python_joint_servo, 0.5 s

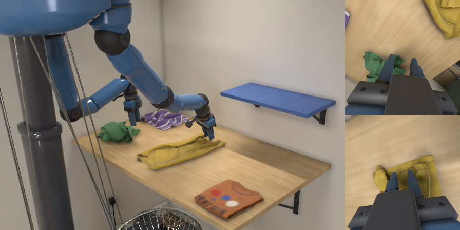R joints -14 37 40 2 -53 21, 697 -54 42, 39 12 -91, -9 -98 -17, 25. L joints -1 -1 113 2 -107 -59, 438 204 121, 8 -3 -100, -86 -50 -5, 39. Torso joints 719. Base. Camera -616 -1298 815, 61 71 -34, 75 -66 -4
right.servo_j([-0.248, 0.640, 0.701, 0.029, -0.925, 0.361])
right.gripper.move(0.025)
left.servo_j([-0.013, -0.016, 1.965, 0.031, -1.869, -1.023])
left.gripper.move(0.039)
torso.move(0.719)
base.move(0.000, 0.000, 0.000)

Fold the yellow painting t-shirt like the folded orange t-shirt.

right.servo_j([-0.254, 0.616, 0.802, 0.026, -1.002, 0.371])
